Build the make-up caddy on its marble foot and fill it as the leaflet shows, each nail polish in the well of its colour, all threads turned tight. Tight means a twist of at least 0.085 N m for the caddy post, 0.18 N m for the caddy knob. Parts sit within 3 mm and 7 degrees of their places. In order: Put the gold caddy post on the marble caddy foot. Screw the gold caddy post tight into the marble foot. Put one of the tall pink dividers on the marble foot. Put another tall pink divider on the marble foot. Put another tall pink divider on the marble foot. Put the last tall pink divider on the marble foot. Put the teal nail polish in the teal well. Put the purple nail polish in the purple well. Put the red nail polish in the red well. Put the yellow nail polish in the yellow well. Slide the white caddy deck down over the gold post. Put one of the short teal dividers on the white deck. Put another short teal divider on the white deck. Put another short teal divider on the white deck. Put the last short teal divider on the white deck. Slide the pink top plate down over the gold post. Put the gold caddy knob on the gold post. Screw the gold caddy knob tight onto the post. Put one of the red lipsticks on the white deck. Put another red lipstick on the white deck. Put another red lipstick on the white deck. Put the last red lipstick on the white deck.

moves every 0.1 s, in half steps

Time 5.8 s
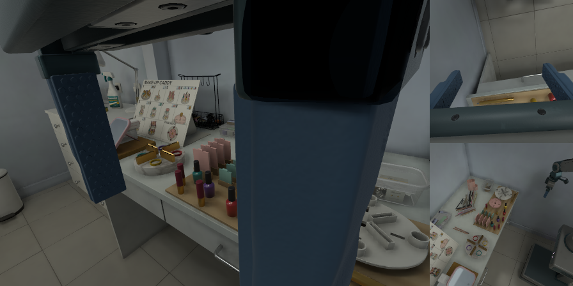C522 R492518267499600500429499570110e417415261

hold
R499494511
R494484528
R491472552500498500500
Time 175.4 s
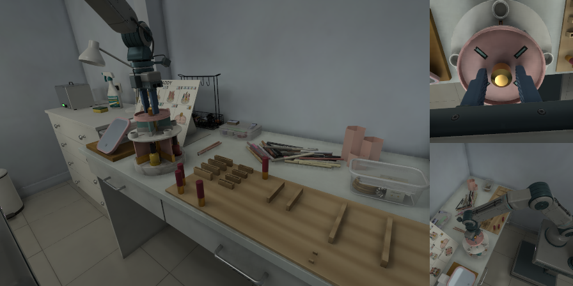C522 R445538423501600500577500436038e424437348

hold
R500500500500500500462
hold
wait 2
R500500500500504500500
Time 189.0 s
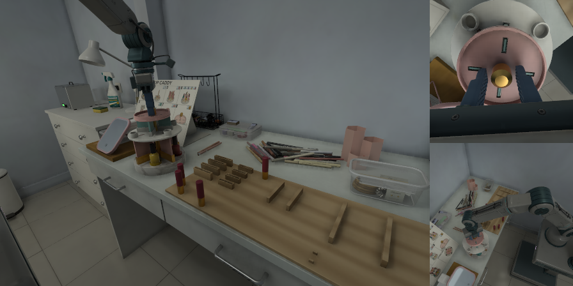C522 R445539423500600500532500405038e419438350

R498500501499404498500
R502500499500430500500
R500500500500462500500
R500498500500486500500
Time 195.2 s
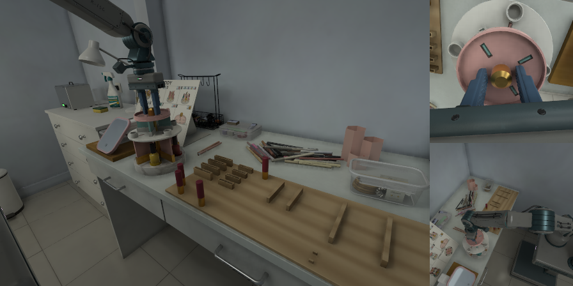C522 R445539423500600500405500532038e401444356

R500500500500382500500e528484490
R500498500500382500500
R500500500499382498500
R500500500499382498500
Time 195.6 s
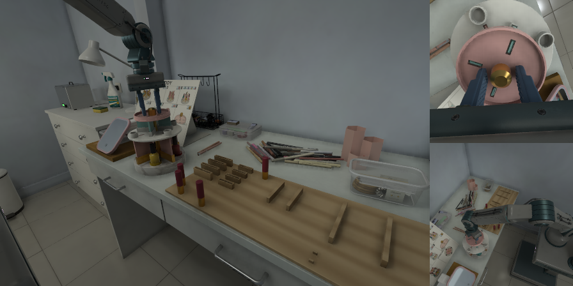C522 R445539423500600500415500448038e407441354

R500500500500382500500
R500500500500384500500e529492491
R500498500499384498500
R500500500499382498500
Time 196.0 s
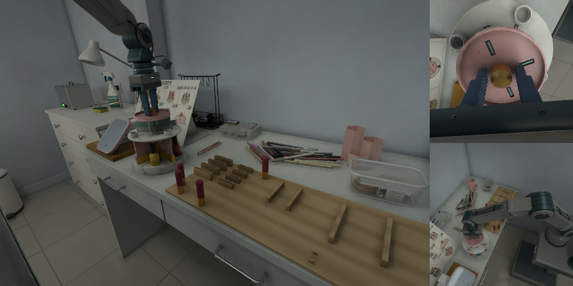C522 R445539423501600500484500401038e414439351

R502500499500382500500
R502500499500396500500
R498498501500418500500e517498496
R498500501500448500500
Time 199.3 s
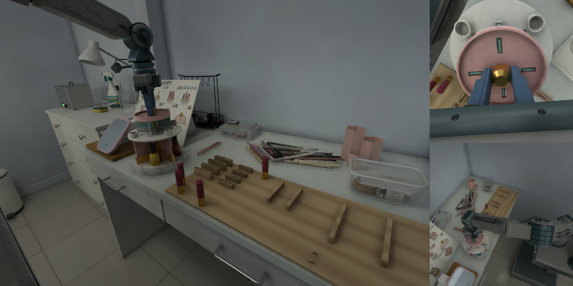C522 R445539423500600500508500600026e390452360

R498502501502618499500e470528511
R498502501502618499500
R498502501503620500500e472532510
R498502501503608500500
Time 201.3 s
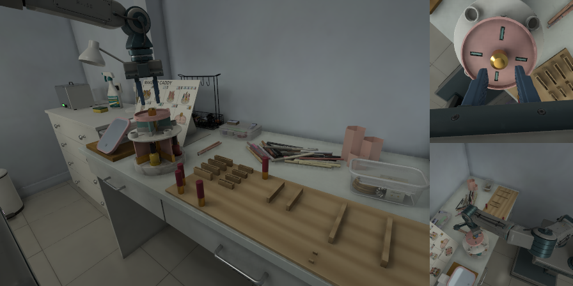C522 R447529420500600501597499525036e383455360

R549508424497470500500
R554528417500466500500
R552542418500466500500e521476491
R552548418500466500500e526484497
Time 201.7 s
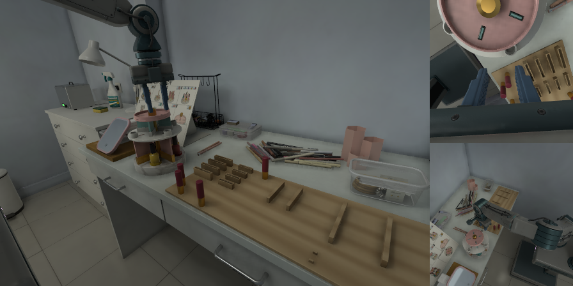C522 R456533405500600501589500545036e387448356

R550556422497468500500
R547562425497470500500
R543570433500474500500
R537580444500476500500
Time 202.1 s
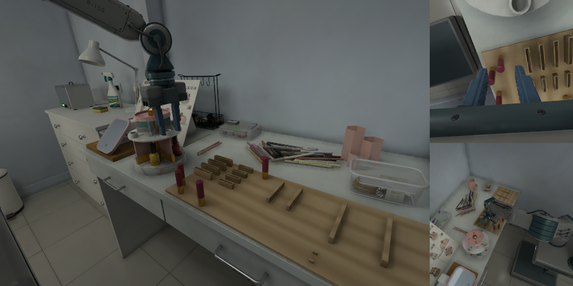C522 R467547387500600500575500566036e395447357

R528580459499482498500e538524524
R514570476499490498500e525530524
R504546489500496500500e514522517
R502520496
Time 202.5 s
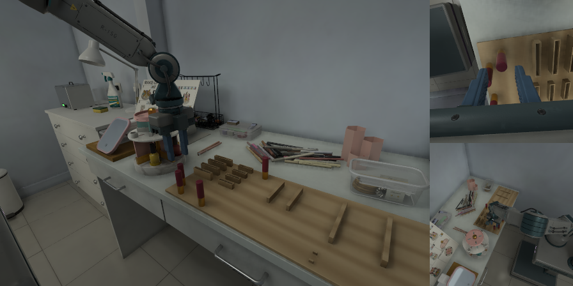C522 R471561381500600500569500572036e402452362

hold
hold
R500520500
R502542499
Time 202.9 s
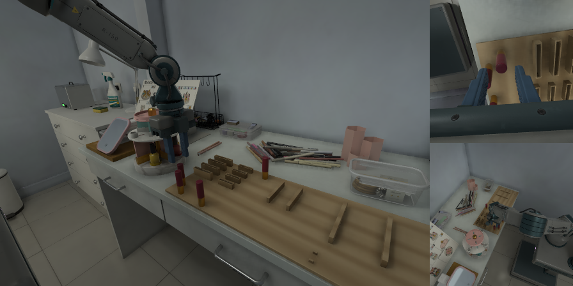C522 R471564381500600500569500572036e402453362

R502554499
R500548500
R500528500
hold
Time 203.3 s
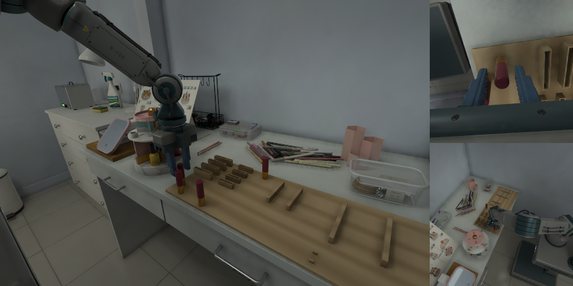C522 R471573381500600500569500572036e405458366

R500500500
hold
R500500500500500500464
hold
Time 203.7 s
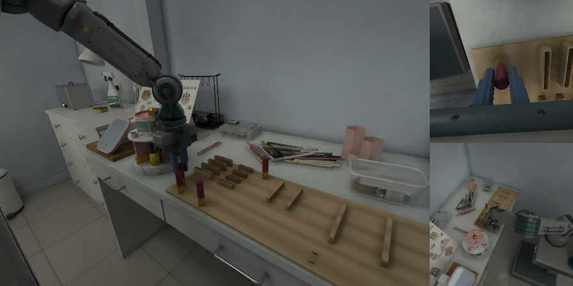C522 R471573381500600500569500572018e405458366

hold
hold
R500496500
R500476500
R496452501500496500500
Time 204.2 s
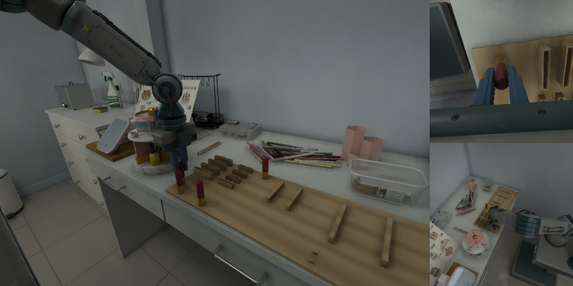C522 R471571381500600500569500572017e405456365

R478426502500482500500e466454468
R461410506500466500500e453442453
R439408514500448500500e449434441
R426418520500432500500e449436435
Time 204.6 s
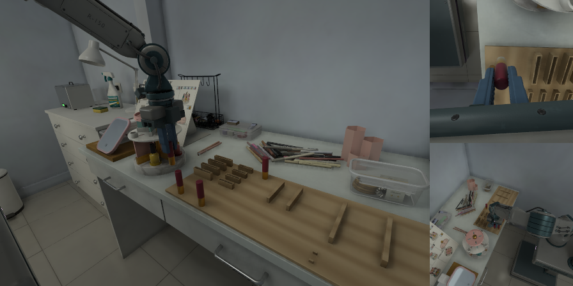C522 R463554383500600501551499586017e396444355

R415430529497420500500e455442436
R411438540497414500500e465452441
R412446554498412501500e473464452
R417452563500410500500e483478467
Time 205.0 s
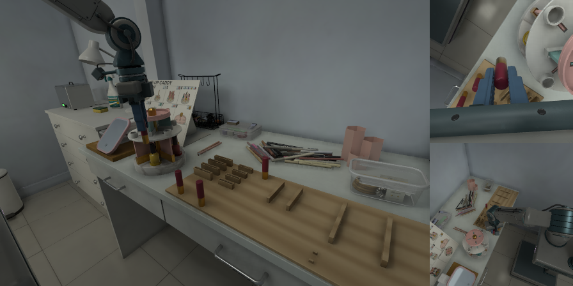C522 R445540391500600500491500600017e388434343

R427460575500408500500e494492487
R441470582500410500500e504504505
R462496567500432500500
R480516545500456500500
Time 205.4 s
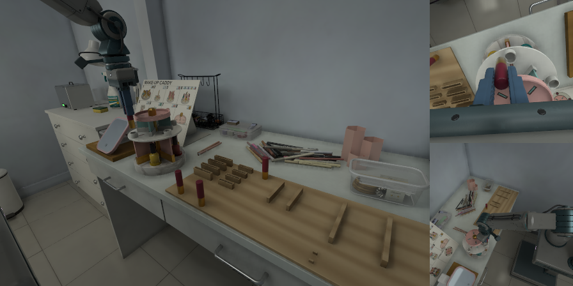C522 R433535407501600500435500576017e388434343

R492516522501480502500
R498506507501494502500
hold
hold
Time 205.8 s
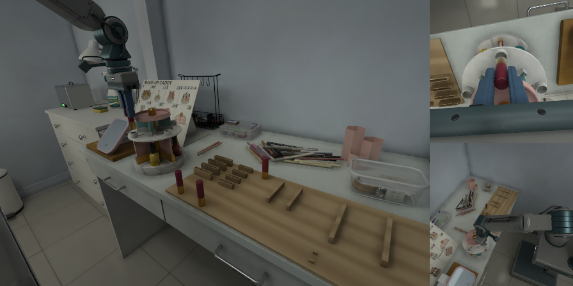C522 R432537409500600501428500569017e389436345

R499514498
R497528497
R499534498
R502530499
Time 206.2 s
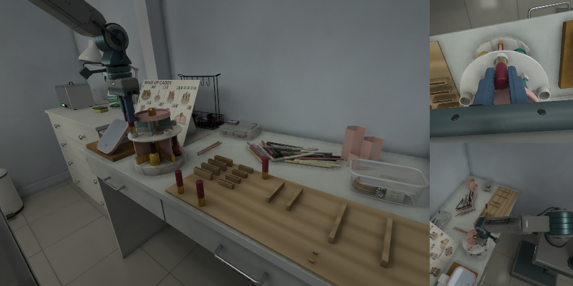C522 R431541409500600500428500570017e389437346

R502518499
hold
hold
R500502500498500501517
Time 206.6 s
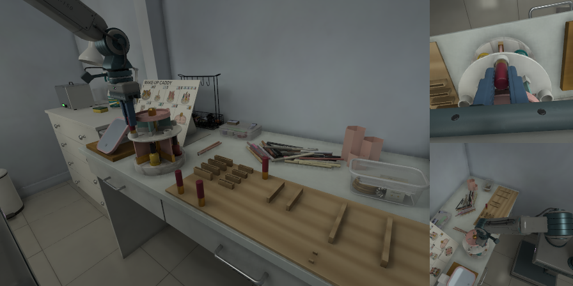C522 R431543409500600501428500570017e389438347

hold
hold
hold
R500488500
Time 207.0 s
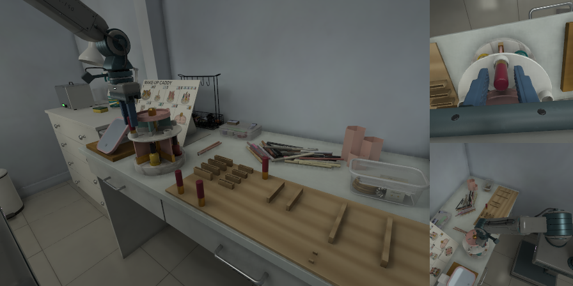C522 R431544409499600500428500570034e389438348

R500470500
R505446496500494500500
R511428488499486498500e503468466
R530432473500470500500e517462460
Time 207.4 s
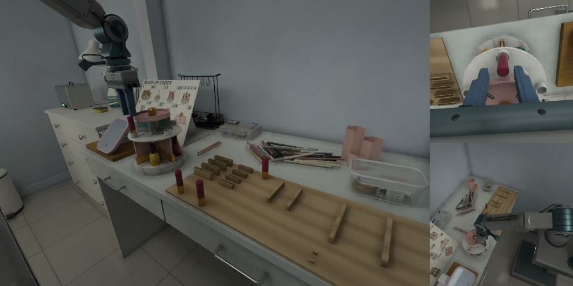C522 R432534408500600500425500566034e390434343

R550460454500446500500
R568494438499426498500
R575524431499416498500
R575546428500416500500
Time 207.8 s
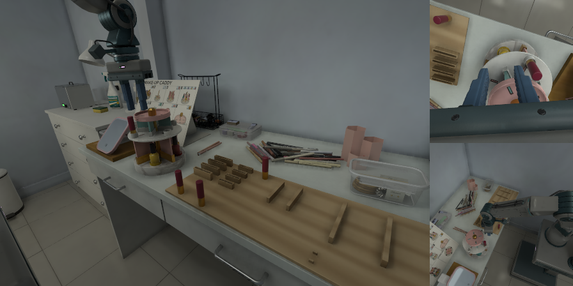C522 R445531396500600500403500523034e400426336

R575556431500416500500
R573560432499418498500e559500503
R572562433499420498500e560506507
R566568435499424498500e567512512
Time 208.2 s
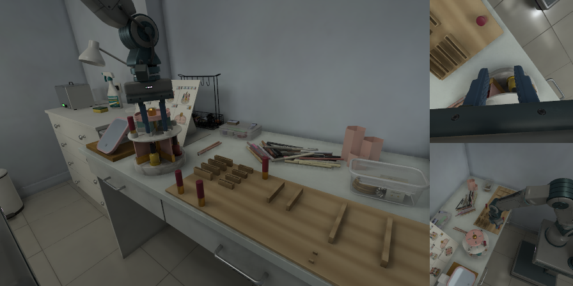C522 R460543382500600500407500464034e414426336

R563576441500430500500e572520516
R548578455500444500500e569526521
R530572473499466498500
R513550487499484498500
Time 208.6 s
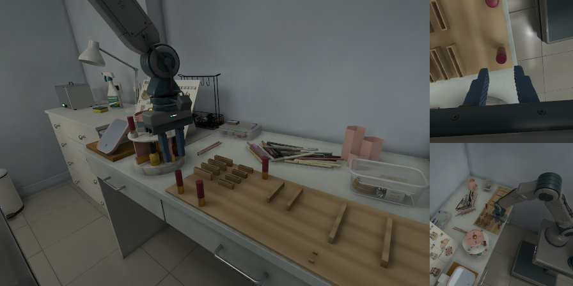C522 R470558372500600500427500432034e428431340

R503524495500494500500
hold
R500498500
hold
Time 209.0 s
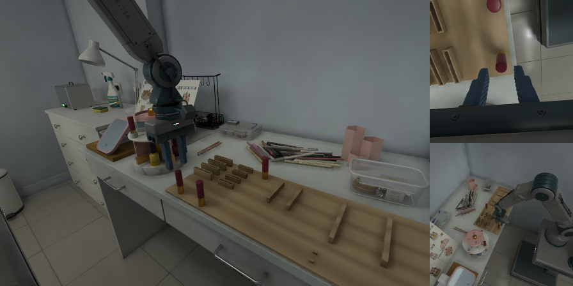C522 R471562371500600500430500428034e430432341

hold
R502520499
R502542499
R502552499
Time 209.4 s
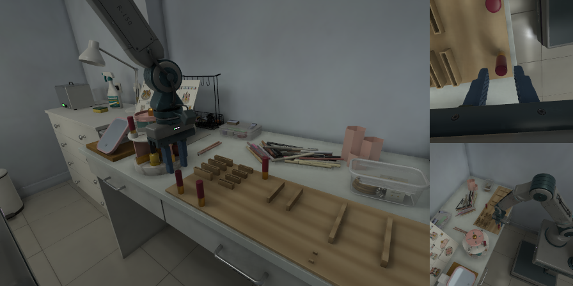C522 R471567371500600500430500428034e432434343

R500546500
R500528500
hold
hold
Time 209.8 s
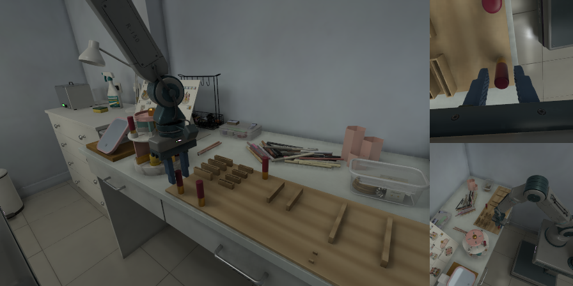C522 R471573371500600500430500428034e435438346

hold
R500500500500500500466
hold
hold
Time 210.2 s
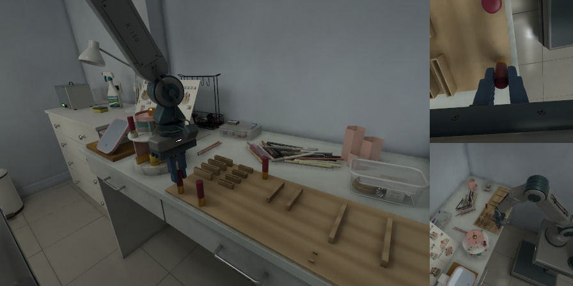C522 R471573371500600500430500428016e435438346

hold
R500496500
R500480500
R498458501
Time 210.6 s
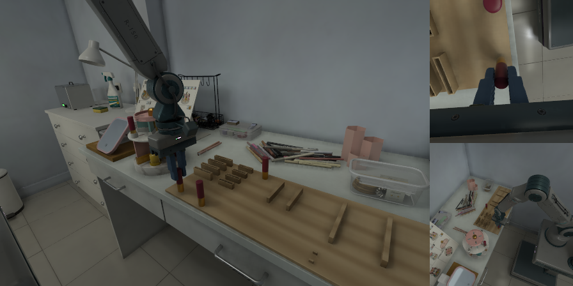C522 R471570371500600500430500428016e434437345

R496432508
R494414521e451460468
R488408536
R481412552
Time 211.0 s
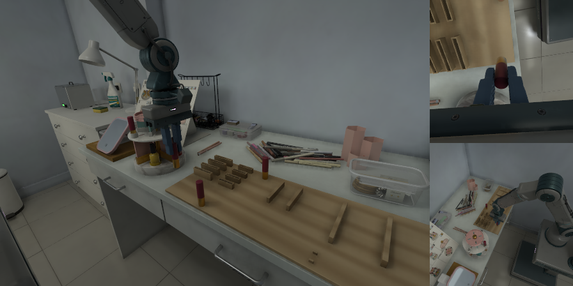C522 R469552377500600500430500428016e426429339

R478422567
R475432577
R472442583
R470450587
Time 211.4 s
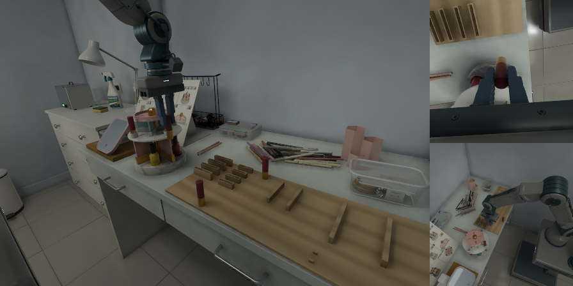C522 R464538393500600500430500428016e419428338

R470462587e479520531
R472474583
R478498562
R488516536
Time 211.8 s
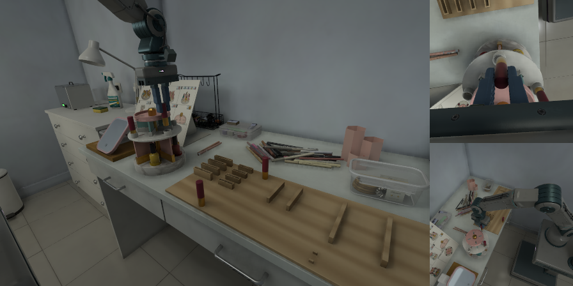C522 R459535408500600499430499428016e416432345

R497518515
hold
hold
hold
hold
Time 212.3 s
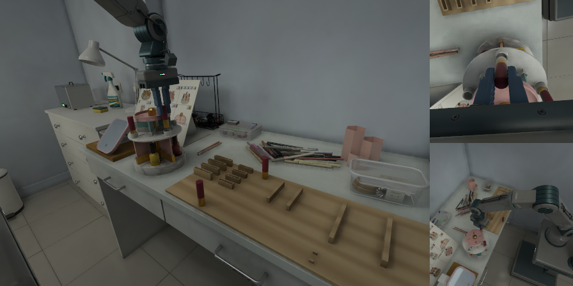C522 R459536410500600500430500428016e416434346

R500514500
R500526500
R500534500
R500530500
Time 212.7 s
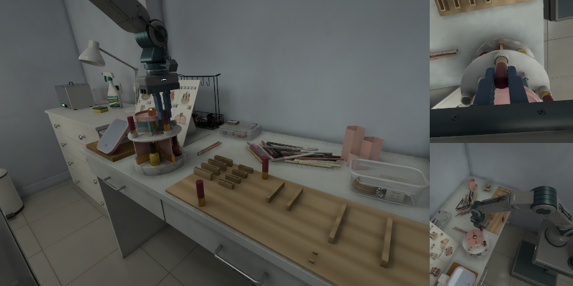C522 R459540410500600500430500428016e416436348

R499518498
hold
hold
R500502500500500500518
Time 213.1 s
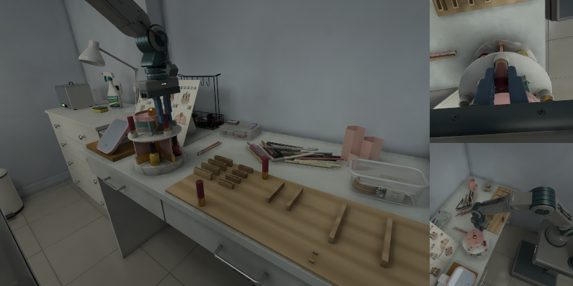C522 R459543409500600500430500429016e417436349

hold
hold
hold
R500496500
R500480500
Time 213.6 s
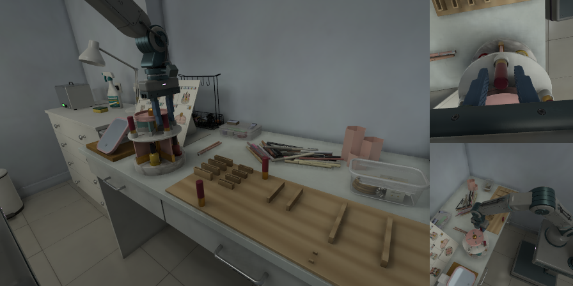C522 R459543409500600500430500429034e417436349

R500462497500498500500
R507448486500492500500
R516450472500484500500
R531472443500472500500e511470460
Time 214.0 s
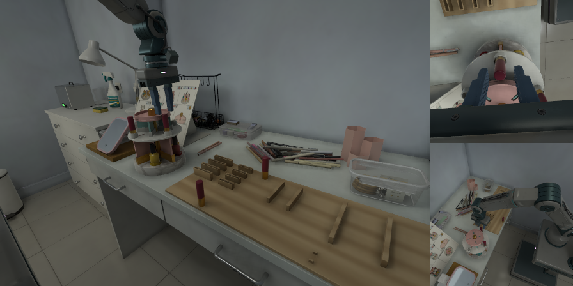C522 R460534407500600500435500424034e417432343

R543498420500460500500
R549522408499454498500
R552536406497452500500
R550544407498454501500
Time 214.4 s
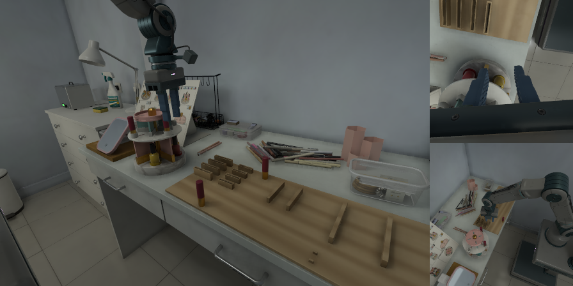C522 R468536391501600500457500410034e423426335

R548548411500454500500
R547552412500454500500
R545554413500454500500e547504487
R545560416499458498500e550510492
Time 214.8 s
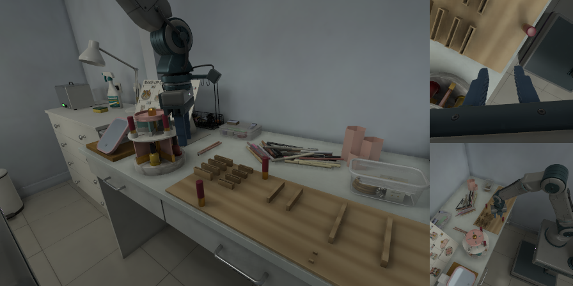C522 R480548370500600500494500400034e434426330

R540564423499462498500e556516493
R530562445500472500500e556520495
R519552466500482500500e551520496
R509530485e533512496
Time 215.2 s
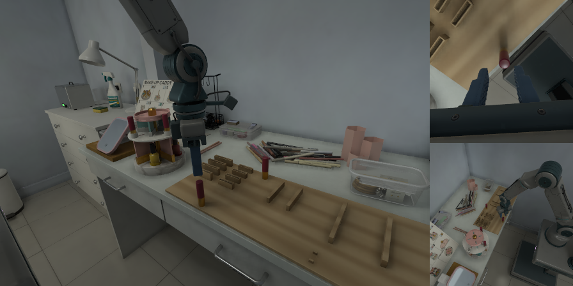C522 R486561358500600500516500401034e445430329

R501510494500498500500e512504498
hold
R500498500
R503502500
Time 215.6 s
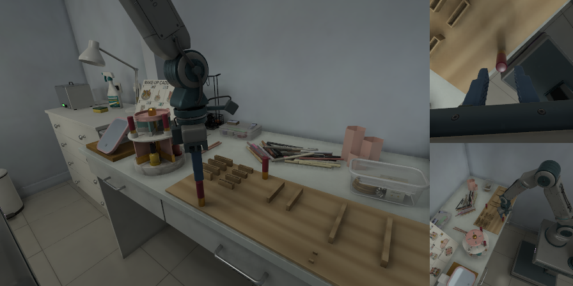C522 R486562357500600500517500401034e447430329

R501520502
R498540501e530522509
R500550500500498500500
R502546499
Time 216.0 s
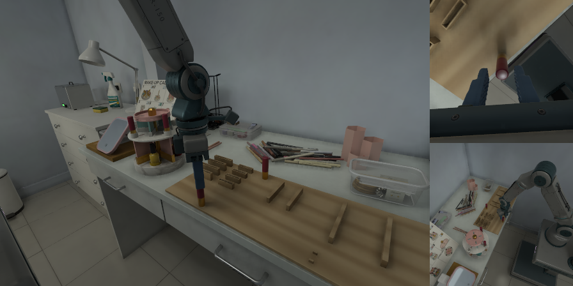C522 R487569357500600500517500401034e452434331

R498528501
R500510500
hold
hold
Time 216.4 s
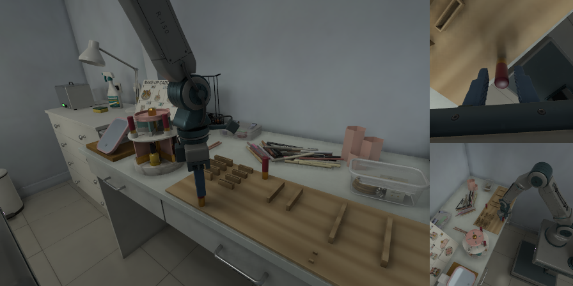C522 R487573357500600500518500402034e454436332

R500500500500500500466
hold
hold
hold
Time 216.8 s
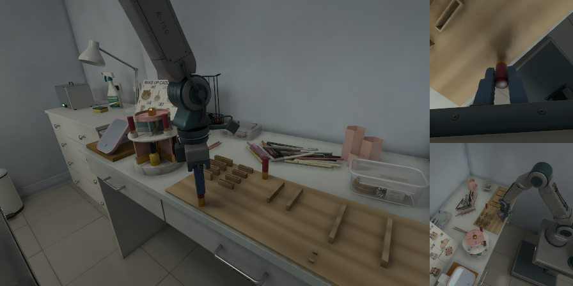C522 R487573357500600500518500402016e454436332

R500496500
R500478503
R499458508
R498440533500496500500
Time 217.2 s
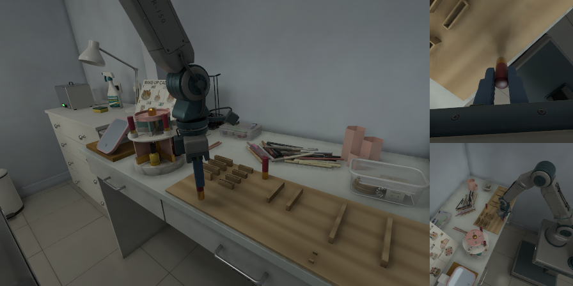C522 R486568358500600500518500402016e451434330

R500430560500490500500
R499432584500486500500
R498442595500484500500
R496452602500484500500
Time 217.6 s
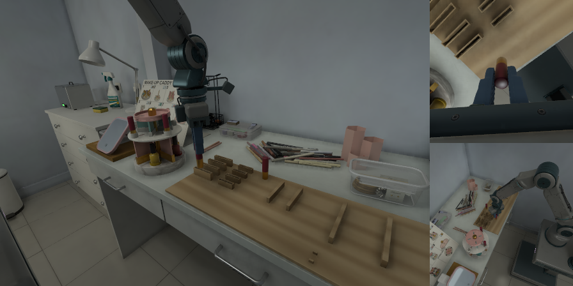C522 R486554373500600500527500404016e445431331

R494456603500484500500
R490460604500482500500
R488462605500482500500
R486464605500484500500
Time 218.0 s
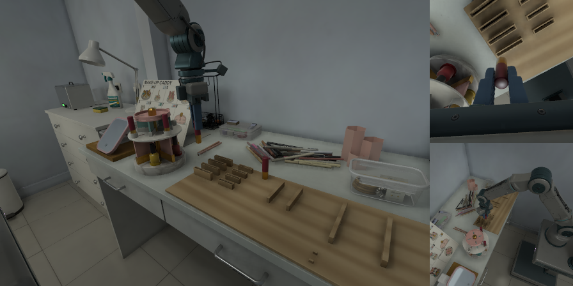C522 R484545398500600499540499408016e443435338

R480466605500484500500
R474468604502482499500
R467468602502482499500
R456470598501482502500
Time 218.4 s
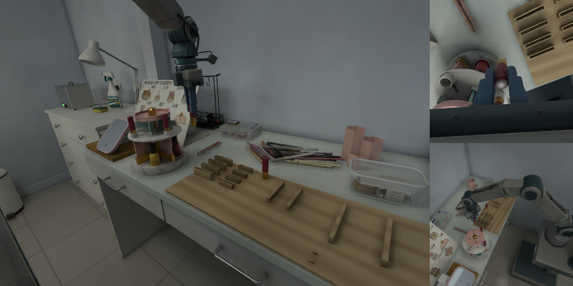C522 R478537420501600500551499414016e442443347

R444474593501482502500e477542547
R430480578500482500500
R419486562502484499500
R428502536502488499500
